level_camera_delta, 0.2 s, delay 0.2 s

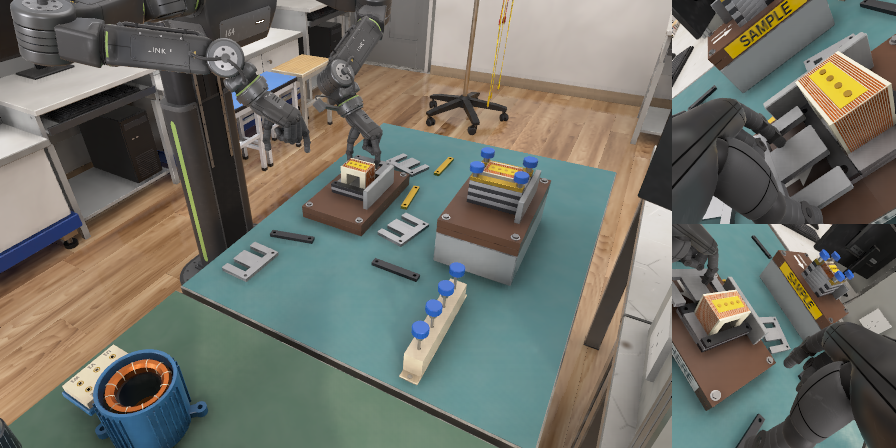R -112 436 876, 0 100 0, 99 0 -17, 46, tips 13 -1 105, 13 80 105, 5 37 62, -8 34 55, -18 33 50. L 48 552 1024, -8 99 -13, -85 0 52, 40, tips 14 -3 105, 14 -73 106, 5 -38 53, -8 -36 47, -18 -35 43. Base. Camera 617, -2 58 81, 100 3 0

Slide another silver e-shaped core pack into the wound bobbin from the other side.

R500500500t500500500i500500500m500500500r500499499l500500500 L504501488500499500485t503462493i503536491m500500500r500500500l500500500 B500500500
